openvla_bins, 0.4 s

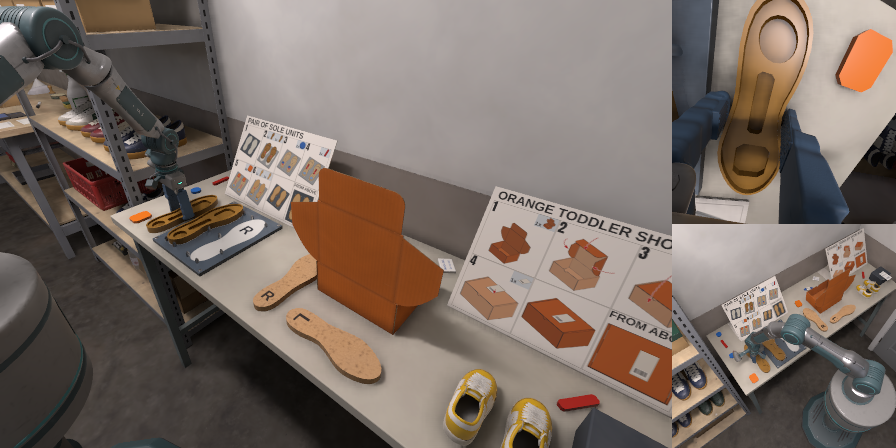R -542 -52 1158, -9 80 59, -79 -42 45, 64. Base. Camera 613, 1 -84 -54

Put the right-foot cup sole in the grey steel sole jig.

128 128 128 128 128 128 103 128 128 128
